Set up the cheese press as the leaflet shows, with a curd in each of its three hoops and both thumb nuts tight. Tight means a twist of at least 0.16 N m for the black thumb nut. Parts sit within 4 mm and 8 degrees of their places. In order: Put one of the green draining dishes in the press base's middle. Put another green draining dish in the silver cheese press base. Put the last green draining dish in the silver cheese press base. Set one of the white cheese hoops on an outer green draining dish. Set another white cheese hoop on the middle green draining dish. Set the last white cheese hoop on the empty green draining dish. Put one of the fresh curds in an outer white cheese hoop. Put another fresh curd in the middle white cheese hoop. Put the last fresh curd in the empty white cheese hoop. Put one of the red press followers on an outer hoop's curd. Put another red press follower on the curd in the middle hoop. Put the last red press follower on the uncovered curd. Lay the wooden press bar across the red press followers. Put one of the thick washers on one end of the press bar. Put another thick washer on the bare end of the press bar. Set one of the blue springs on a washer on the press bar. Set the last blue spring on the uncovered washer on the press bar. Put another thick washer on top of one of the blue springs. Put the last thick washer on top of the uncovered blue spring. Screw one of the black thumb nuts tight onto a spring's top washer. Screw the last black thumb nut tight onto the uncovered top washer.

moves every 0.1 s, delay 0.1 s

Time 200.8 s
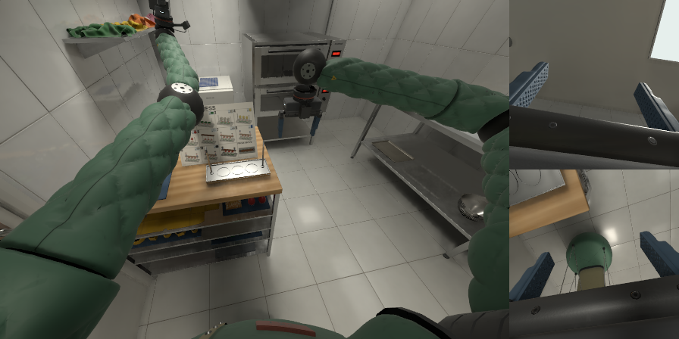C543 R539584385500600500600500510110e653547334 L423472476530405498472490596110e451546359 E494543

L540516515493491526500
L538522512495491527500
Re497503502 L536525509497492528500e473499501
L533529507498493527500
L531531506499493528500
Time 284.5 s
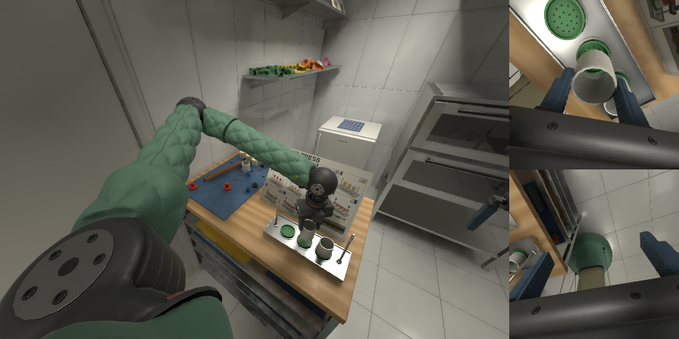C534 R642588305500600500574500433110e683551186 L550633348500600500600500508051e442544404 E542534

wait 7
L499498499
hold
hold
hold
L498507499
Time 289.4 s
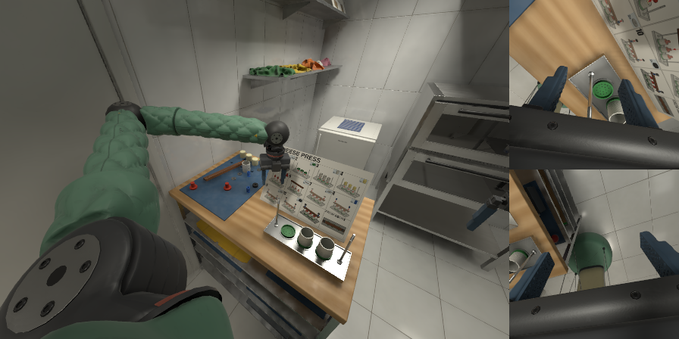C534 R643588305500600500574500433110e683551187 L519613390500600499600500507066e394545389 E542534

L474510545
L476509546
L478510545
L479510547
L480510548e501500501
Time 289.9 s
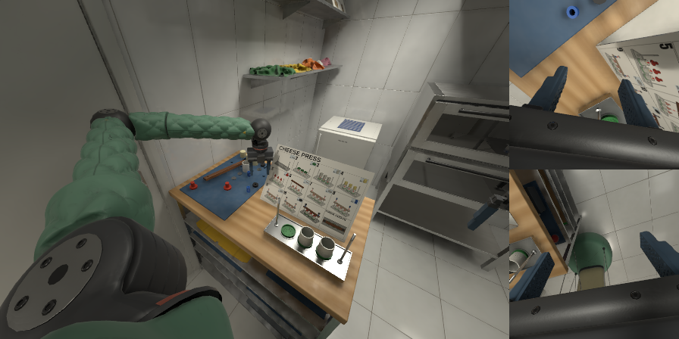C534 R643587305500600500574500433110e683551186 L506619415500600499600500507066e384549383 E542534

L481510549e506498504
L484509548
L485510549
L487510550
L488509549
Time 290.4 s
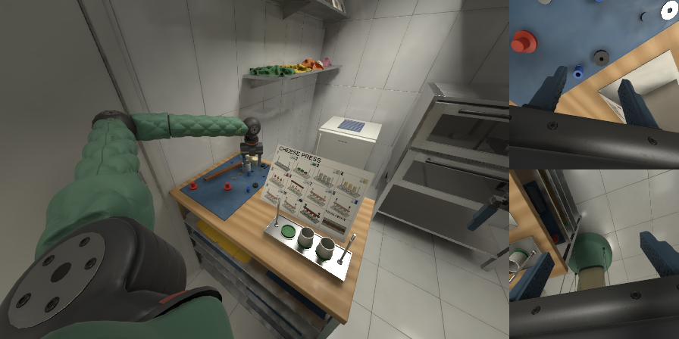C534 R643588305500600500574500433110e684551186 L497625442500600499600500507066e384550383 E542534

L488509550
L488509550e525496514
L488509548
L489507544
L492505535
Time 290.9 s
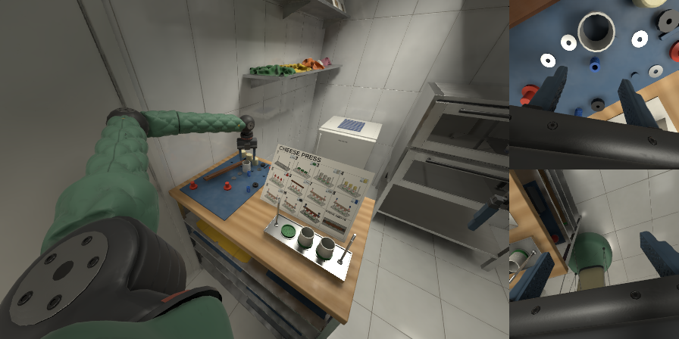C534 R643587305500600500574500433110e683551186 L490631468500600499600500508066e392550388 E542534

L495503523
L498500510
hold
hold
hold
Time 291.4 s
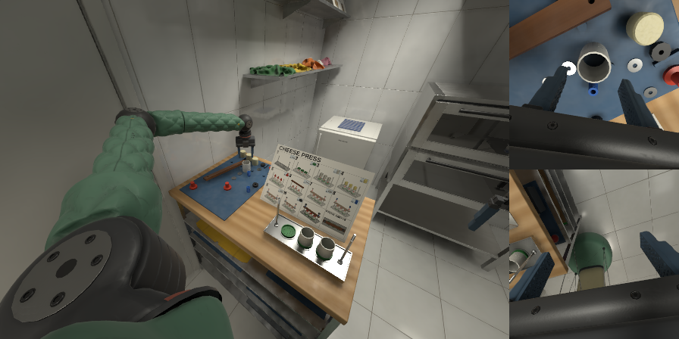C534 R643587304500600500574500433110e683551185 L488633477500600500600500508066e397550390 E542534

hold
hold
hold
L501497498
hold
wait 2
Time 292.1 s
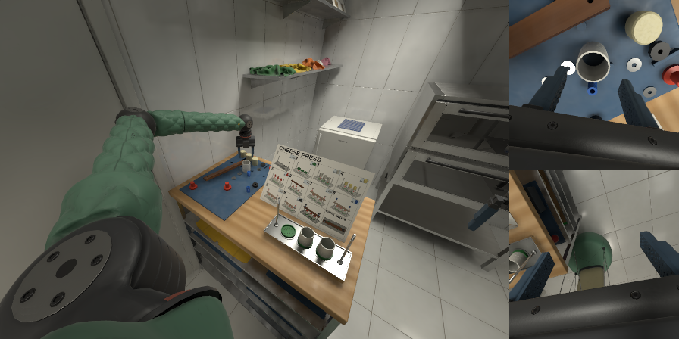C534 R643587305500600500574500433110e683551186 L488633477500600500600500508066e397550390 E542534

L500508498
L499519498
L499525498
L500525498
L500520498
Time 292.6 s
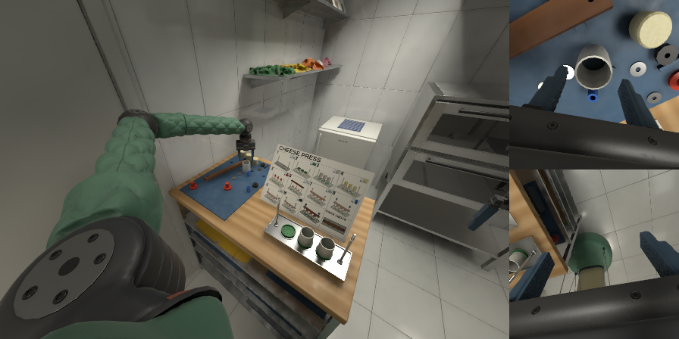C534 R643587305500600500574500433110e683551186 L488640477500600500600500508066e398552391 E542534

L500513498
hold
L500499498
hold
L499498499501500500481
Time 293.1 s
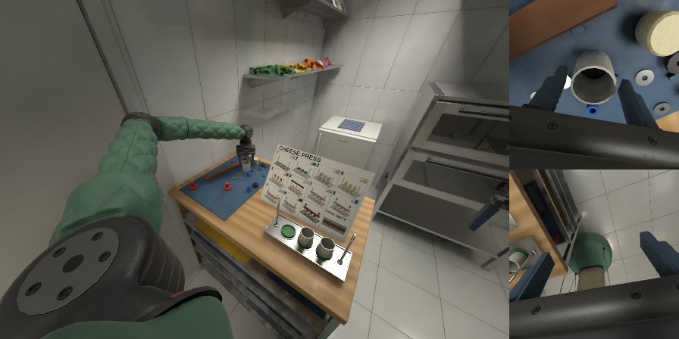C534 R643587305500600500574500433110e683551186 L488647476500600500600500508066e400554392 E542534

hold
L500498499500500500500
Le513498506
hold
L500498498500500500496
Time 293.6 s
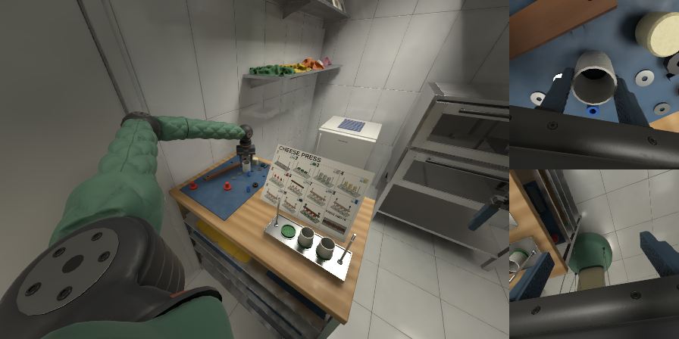C534 R643587305500600500574500433110e683551186 L488647477500600500600500508051e400553392 E542534

hold
hold
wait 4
L500484497
L501469495
L505457486
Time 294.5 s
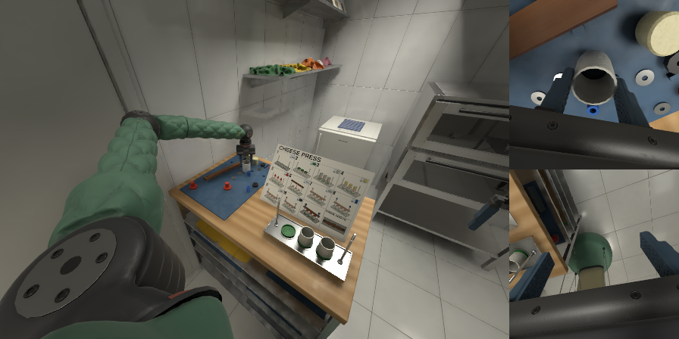C534 R643587305500600500574500433110e683551186 L488645476500600500600500508051e399552391 E542534

L509455474
L515461462
L518472453e495493497
L521479449e497494498
L521480449e499494499
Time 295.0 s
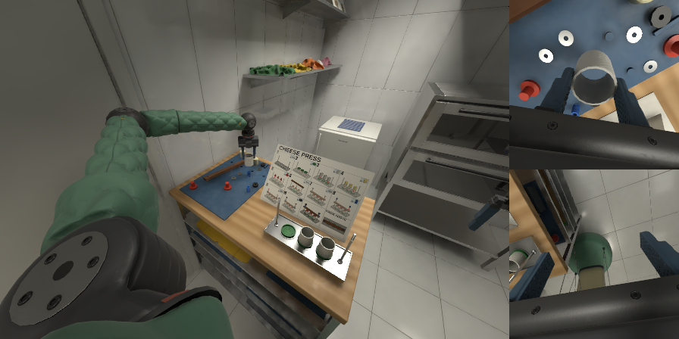C534 R643587305500600500574500433110e684551186 L494626462500600501600500508051e392549388 E542534

L522480447
L521479448
L521480448
L521479447
L521479447
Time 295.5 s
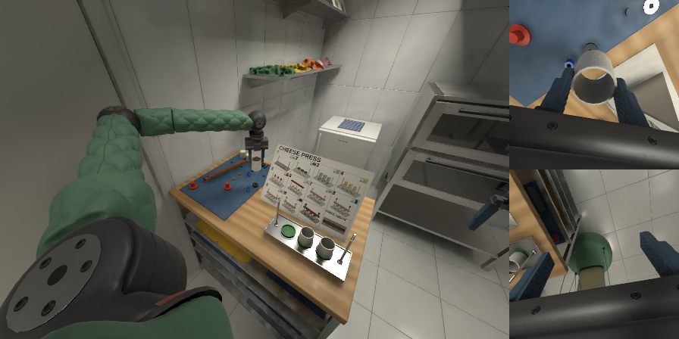C534 R643587305500600500574500433110e683551186 L504616436500600501600500508051e388547385 E542534

L521480447e511492506
L522480447e513489507
L522480447e518489509
L522480448e519491510
L522479448e523489511
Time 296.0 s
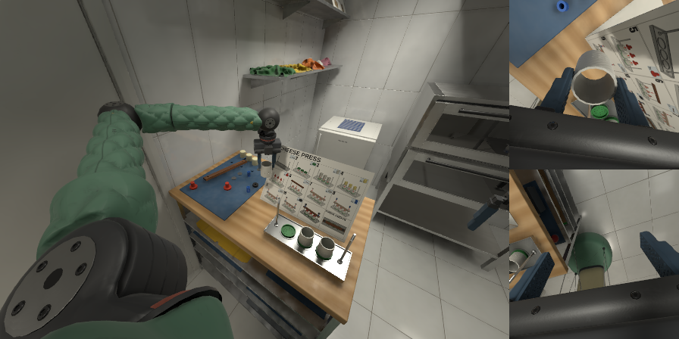C534 R643588305500600500574500433110e683551186 L515606409500600501600500508051e390544387 E542534

L521480447e524487511
L521479447e528486512
L521479447e529484512
L521482448e533482512
L522488447
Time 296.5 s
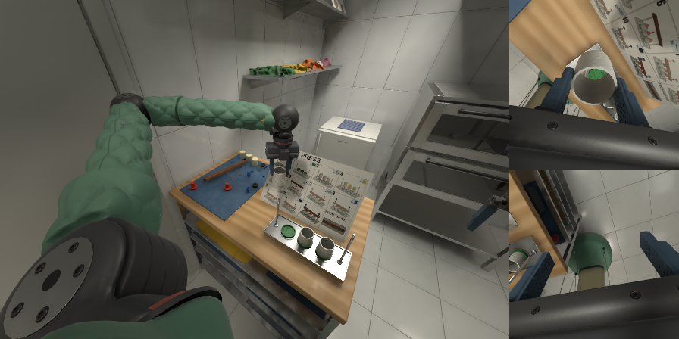C534 R643588305500600500574500433110e683551186 L526597382500600501600500508051e400538391 E542534

L521497449
L516519459
L510539474e527508511
L504552487e520515509
L501556495e516520508
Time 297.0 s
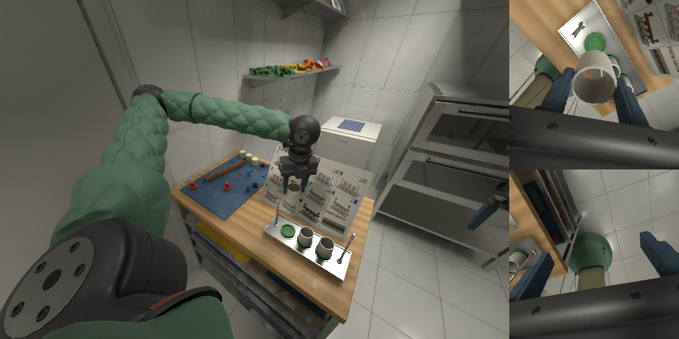C534 R642588305500600500574500433110e683551187 L535602361500600500600500508051e415534397 E542534

L499556499e512523507
L499552499e513522506
L499539499e511517505
L499527499e509512504
L500511499
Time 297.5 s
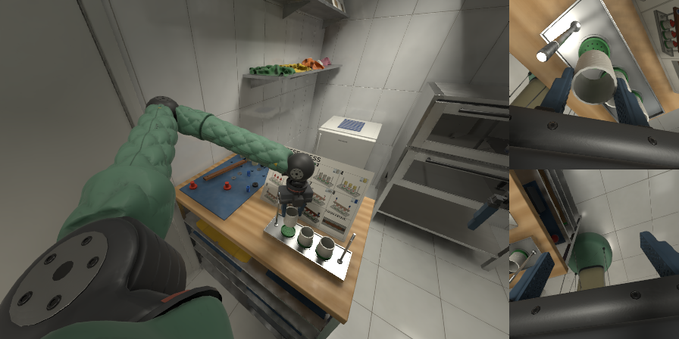C534 R642587305500600500574500433110e683551186 L536629359500600500600500508051e420544399 E542534

L500503499
hold
hold
hold
hold
hold
L499499499
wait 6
L500507499
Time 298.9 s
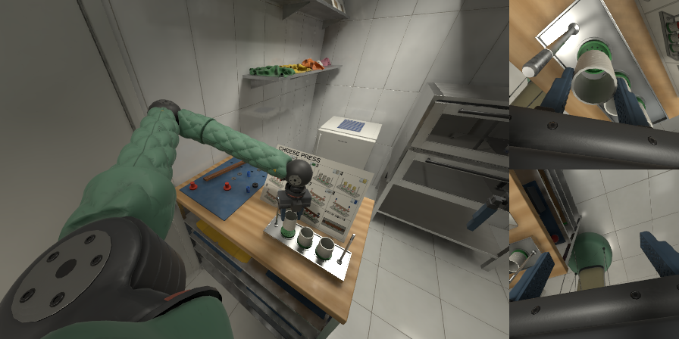C534 R642588305500600500574500433110e683551187 L535633360500600500600500508051e420546400 E542534

L500515499
L499516499
L499512500
L499508499
L499505498
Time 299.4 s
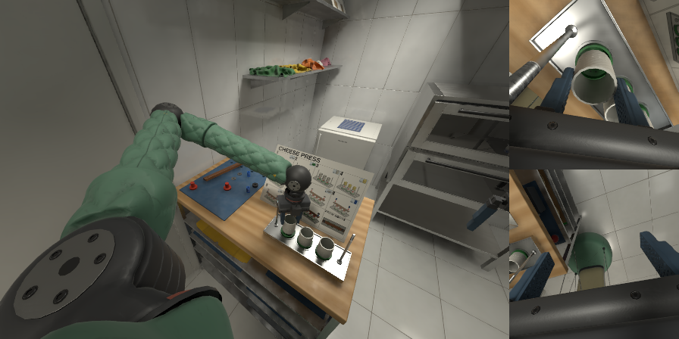C534 R642588305500600500574500433110e683551186 L535640360500600500600500508051e421549400 E542534

L500504499
L500504499
L499504499
L499503499
L499502499
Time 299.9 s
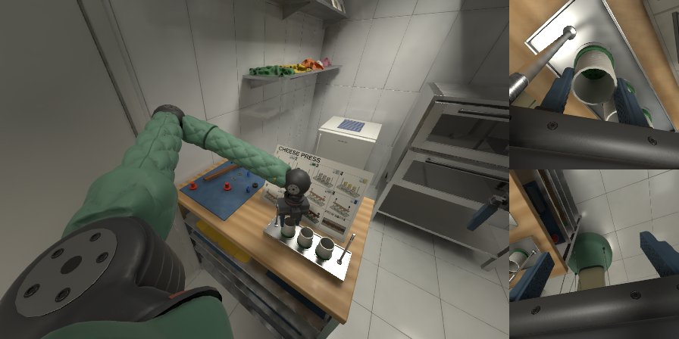C534 R642588305500600500574500433110e683551187 L535643360500600500600500507051e422550401 E542534

hold
hold
hold
L500499499500500500511
hold
hold
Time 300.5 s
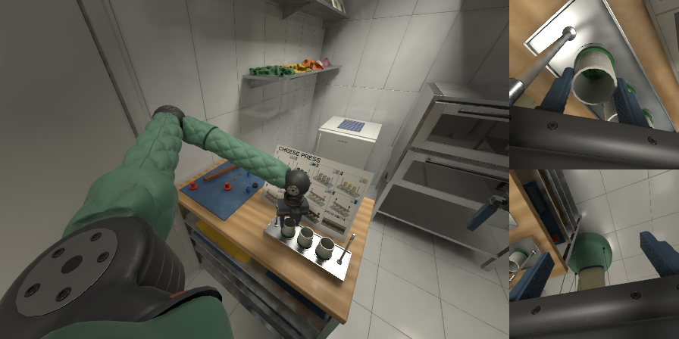C534 R642588305500600500574500433110e683551187 L535644360500600500600500508051e422551401 E542534

hold
hold
hold
L499484499e503491500
L499468499500500500491
L500453499
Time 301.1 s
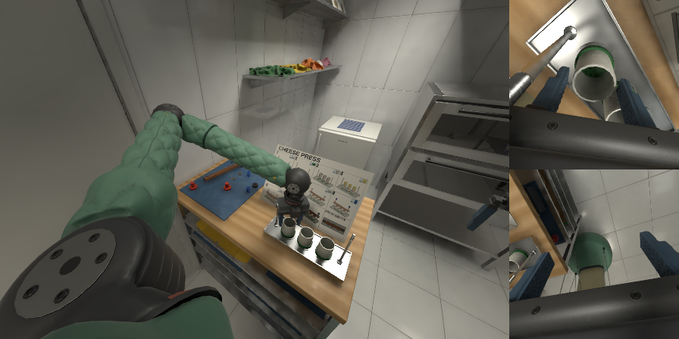C534 R642588305500600500574500433110e683551186 L535640360500600500600500508062e422549400 E542534

L500447498
L499442500e495478496
L497444504e493478495
L492452515e486484493
L486461528
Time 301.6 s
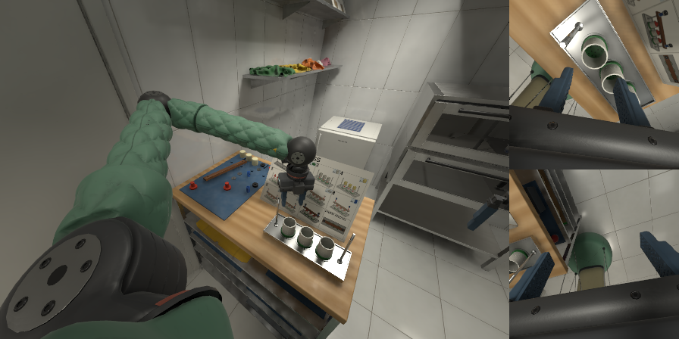C534 R642587305500600500574500433110e683551187 L535612361500600500600500507053e416538398 E542534

L479479540
L475499546
L474509550
L475512549e478512491
L476512549e482510492
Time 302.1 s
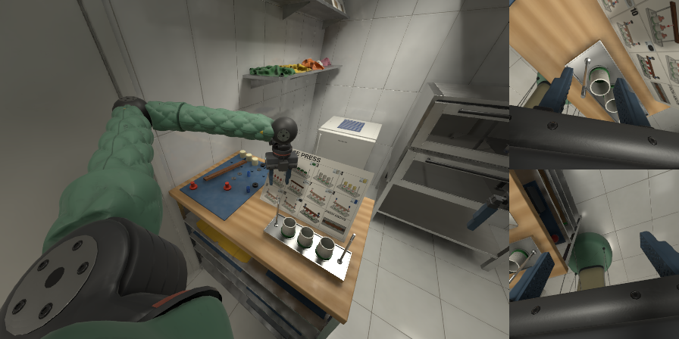C534 R643588305500600500574500433110e683551187 L524608384500600499600500507053e399541391 E542534

L477512549e486507493
L478513548
L480512549
L482512550
L483512551
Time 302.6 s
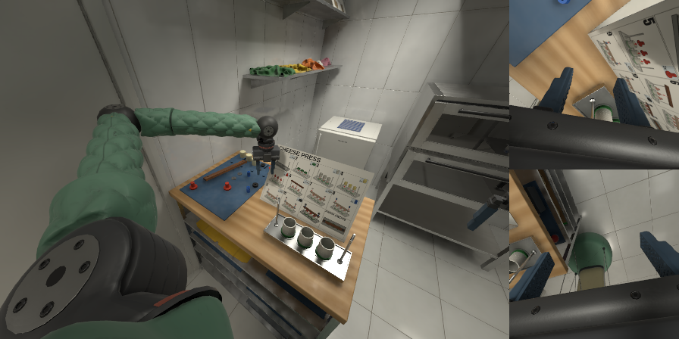C534 R643588305500600500574500433110e683551186 L512615411500600499600500507053e389546386 E542534

L485512552
L487512552e512500507
L489512553e518497510
L492511552
L494511552
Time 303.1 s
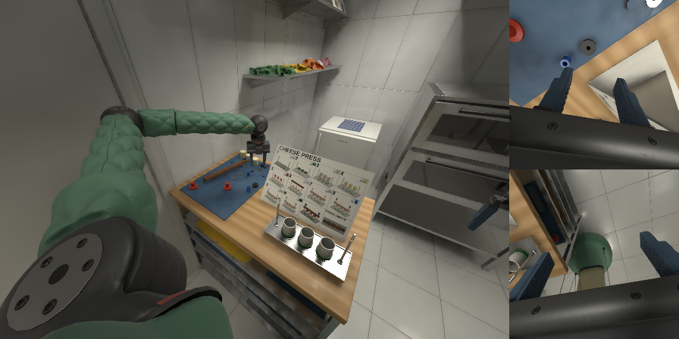C534 R643587305500600500574500433110e683551186 L505622439500600499600500508053e390548386 E542534

L495512554
L497512554
L498512554e536499517
L499511554
L499511553
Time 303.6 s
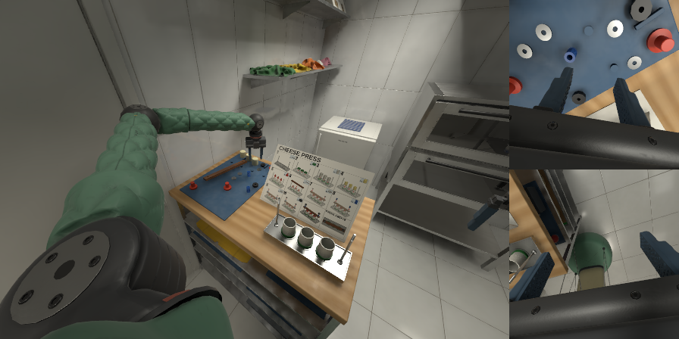C534 R643588305500600500574500433110e683551186 L502630468500600499600500508053e401548392 E542534

L500511551
L499510548
L500507538
L500504525
L501500511
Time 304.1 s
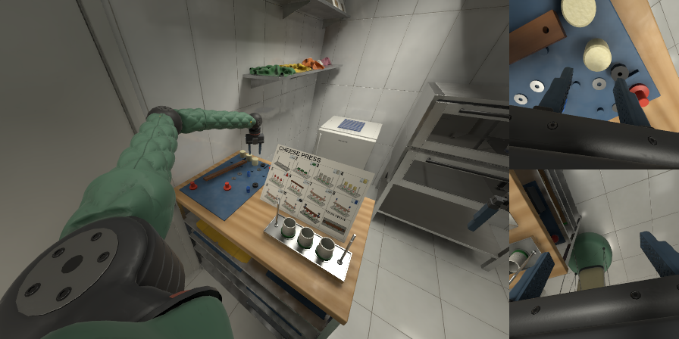C534 R643588304500600500574500433110e683551185 L501636492500600499600500507053e418551399 E542534

hold
hold
L501498498
hold
hold
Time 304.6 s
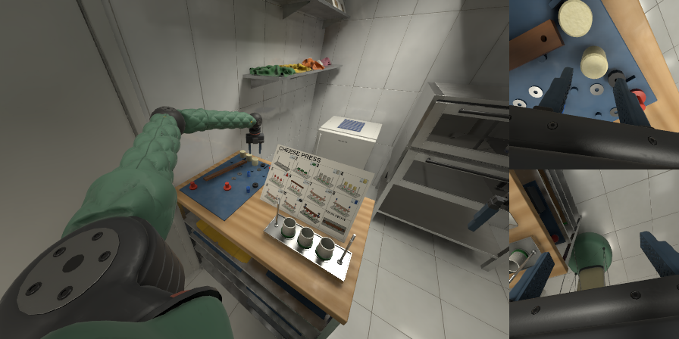C534 R643588304500600500574500433110e683551185 L501636495500600500600500508053e420551400 E542534

hold
L501498498
hold
hold
hold
L500507498
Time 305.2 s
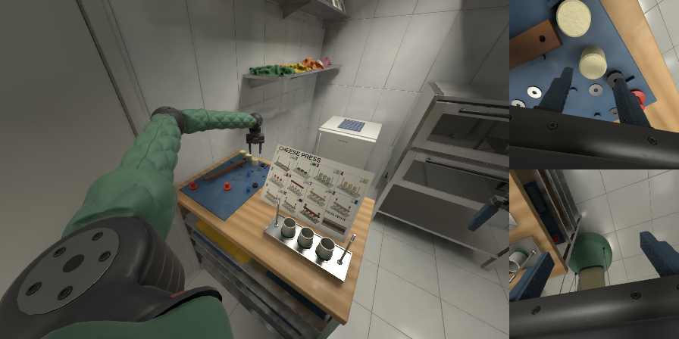C534 R642588304500600500574500433110e683551185 L502636495500600500600500508053e421552400 E542534

L499517498
L499523497e516510504
L499523498500500500493e518510505
L500517498
L499512498
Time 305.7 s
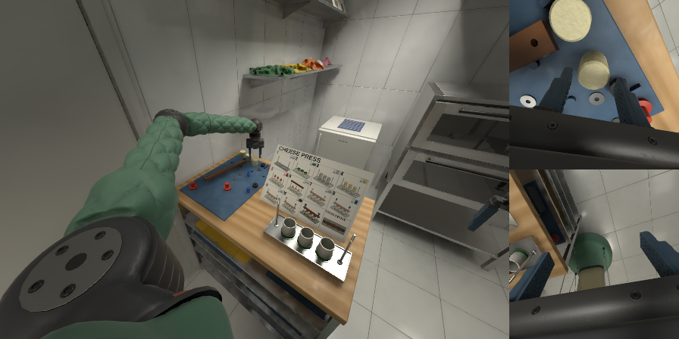C534 R643588304500600500574500433110e683551185 L502646494500600500600500508049e422554400 E542534

L500504498501500500500
hold
hold
L499498498
hold
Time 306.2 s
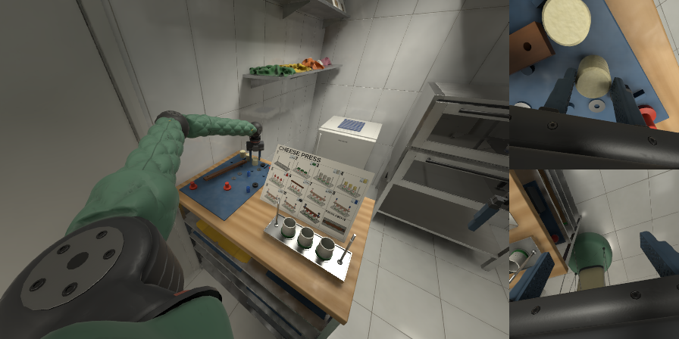C534 R642588304500600500574500433110e683551185 L502649494500600500600500507046e423555400 E542534

hold
hold
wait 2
L499496498
hold
hold
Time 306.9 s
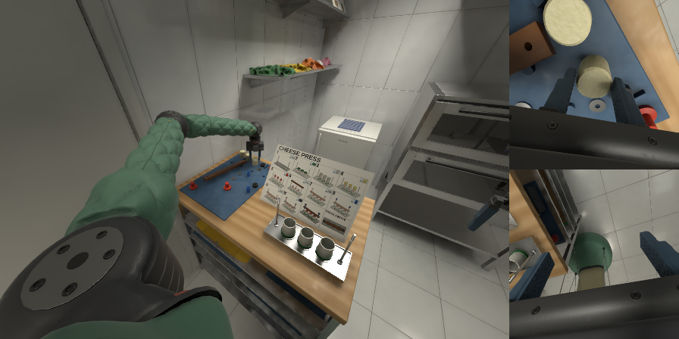C534 R642588304500600500574500433110e683551185 L501649494500600500600500507046e423555400 E542534

hold
L500498498500500500497
L500498498500500500496
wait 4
L500497499500500500497
L500497499500500500496
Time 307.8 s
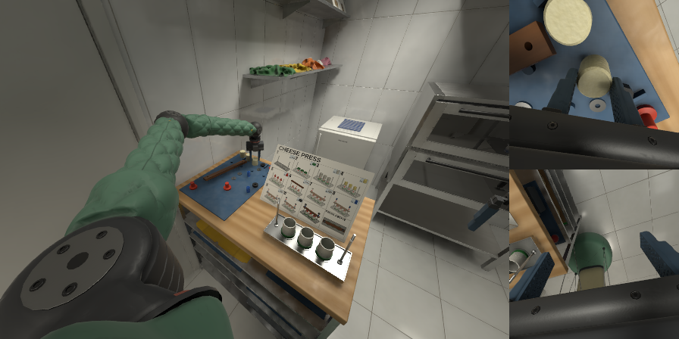C534 R642588304500600500574500433110e683551185 L501649494500600500600500507042e422555400 E542534

hold
hold
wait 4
L499493498
L499487498
L500480498
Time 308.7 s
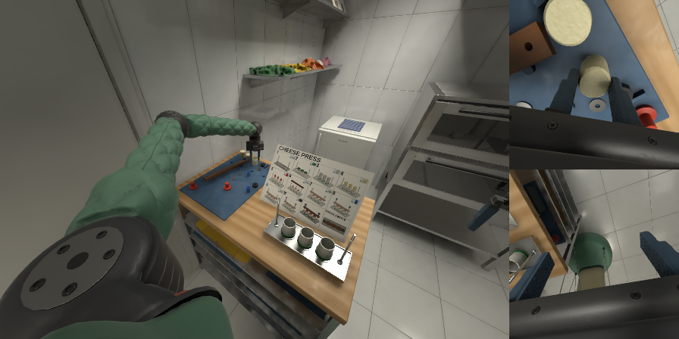C534 R642588304500600500574500433110e683551185 L501648494500600500600500507038e422555400 E542534

L501475498
L500469498
L500462499
L500456499
L500450498e507484501
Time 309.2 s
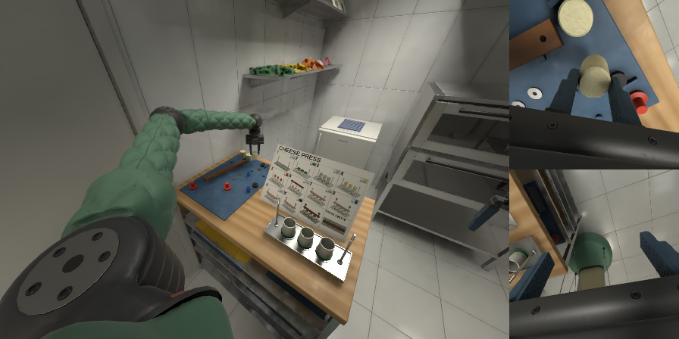C534 R643588304500600500574500433110e683551185 L501636494500600500600500507038e420551399 E542534

L499450497
L500448498
L500447499
L501449498
L501450495
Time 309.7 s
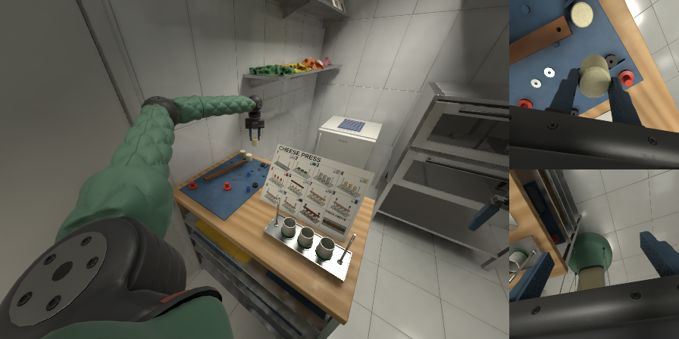C534 R643587304500600500574500433110e683551185 L501610494500600500600500507038e417542398 E542534

L502452490e508484500
L504458478
L507468464
L509485456
L510498453
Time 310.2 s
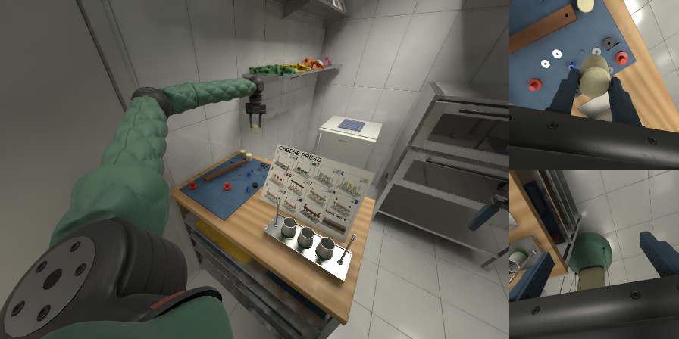C534 R642587304500600500574500433110e683551185 L503588486500600500600500507038e412535395 E542534

L510507452
L510510451
L511511451e492503497
L511510451e495501498
L510509450
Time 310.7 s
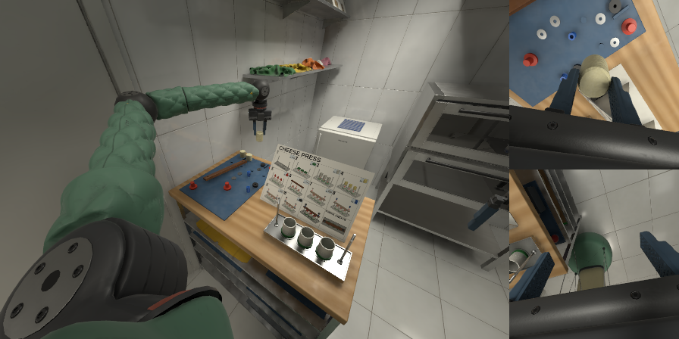C534 R643587305500600500574500433110e683551186 L508591462500600501600500508038e401537391 E542534

L510510449
L511510451
L512511451
L513510452e504500502
L514509453e506498503
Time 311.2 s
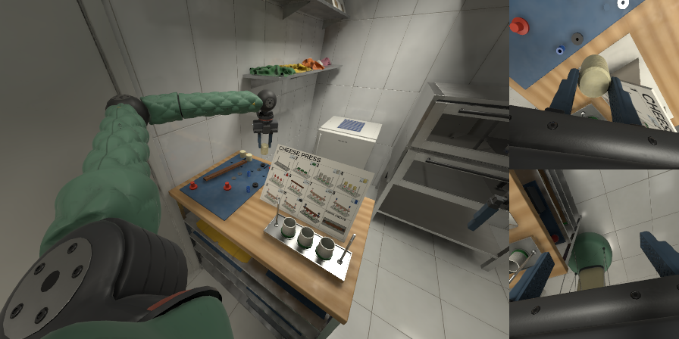C534 R643587305500600500574500433110e683551186 L514597437500600501600500507038e396540389 E542534

L515508452e508498504
L516510452
L517510453
L518509454
L519509455
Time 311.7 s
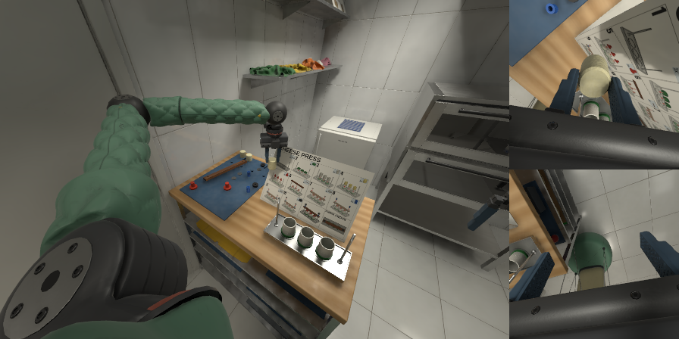C534 R643587305500600500574500433110e683551186 L522603412500600500600500508038e397540390 E542534

L520509455e525495511
L522509455e527491511
L522509456
L523509457
L524508457
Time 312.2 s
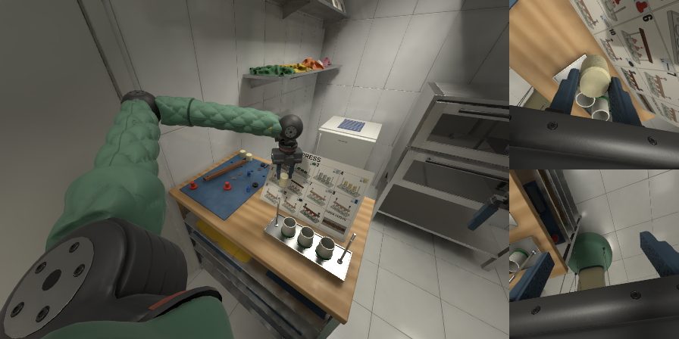C534 R643587305500600500574500433110e683551186 L533608390500600500600500508038e407537394 E542534

L525509457
L525509457e543495513
L526509457e547493512
L525509458e549494510
L525510458
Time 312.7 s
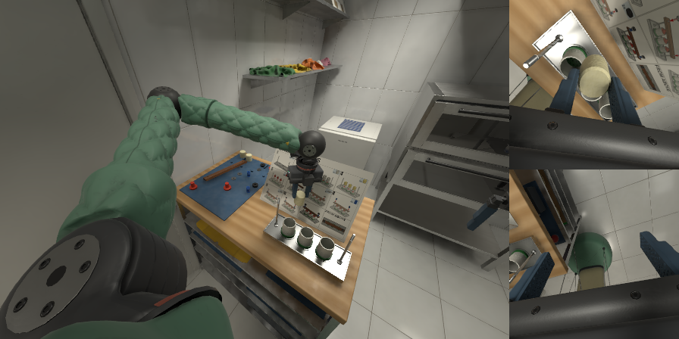C534 R642588305500600500574500433110e683551186 L546614368500600500600500508038e426535400 E542534

L525508458
L523508460
L522509462e550500504
L520507467
L517505472
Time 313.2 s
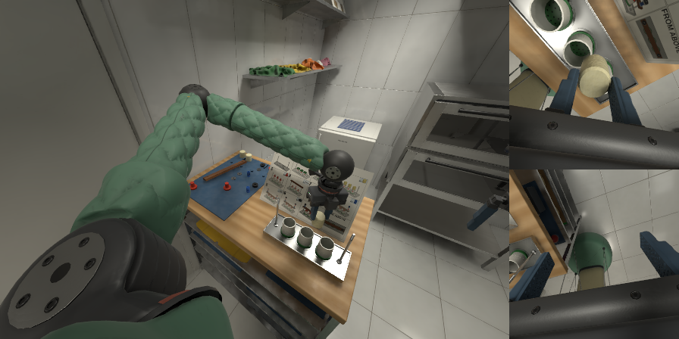C534 R642588305500600500574500433110e683551186 L558620347500600500600500507038e450534403 E542534

L511504479
L507502485
L503500491
L500499497
hold
